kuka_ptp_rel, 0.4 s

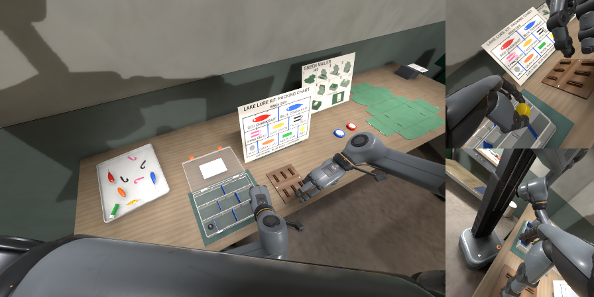R joints 33 83 -66 92 -54 73 59, 376 -300 155, -6 5 -100, -50 86 7, 96, tips 17 -13 122, 29 105 124, 6 107 125, -13 40 66. L joints -6 -1 -72 92 -54 -81 85, 349 -114 93, 21 0 -98, -96 -18 -21, 13, tips 16 -26 124, 25 -65 125, 6 -45 64, -14 -43 56. Torso joints 804. Base. Head 6 54. Camera 122 6 729, 58 6 -81, 10 -99 0

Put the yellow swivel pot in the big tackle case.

R: PTP_REL {A1 -0.06, A2 0.03, A3 0.01, A4 -0.06, A5 0.06, A6 0.02, A7 -0.14}
L: PTP_REL {A1 0.31, A2 -0.79, A3 -0.30, A4 -3.60, A5 -0.41, A6 1.28, A7 2.47}
L: GRIP(0.0)
L: SET_thumb({thumb_x 0.0, thumb_y 6.1, thumb_z 1.4})
L: SET_index({index_x 1.0, index_y -5.5, index_z 2.2})
L: SET_middle({middle_x 0.0, middle_y 0.2, middle_z 1.1})
L: SET_ring({ring_x 0.0, ring_y 0.5, ring_z 1.6})
